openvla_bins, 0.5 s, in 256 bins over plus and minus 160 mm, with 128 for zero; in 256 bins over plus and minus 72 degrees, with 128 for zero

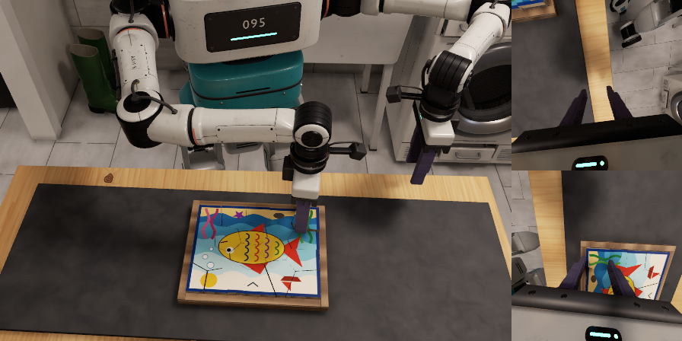R 95 90 1055, 0 64 77, -15 76 -64, 53. L 338 -5 1095, 0 64 77, 3 -77 64, 48. Base. Camera 916, 0 -65 -76

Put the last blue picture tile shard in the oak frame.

127 129 129 128 128 128 135 128 128 128 128 128 128 96 128 128 128
